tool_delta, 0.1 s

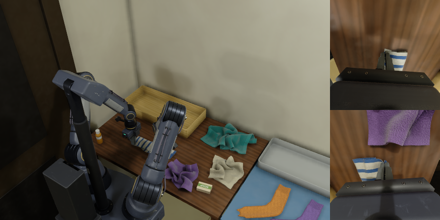R -78 1362 1283, 0 100 0, -57 0 -82, 2. L -249 1358 1410, 0 100 1, 57 0 82, 2. Base. Camera 1376, -3 63 78, 100 5 0

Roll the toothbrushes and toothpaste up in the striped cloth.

R501499501500500500498 L500500502501500500499 B500500500
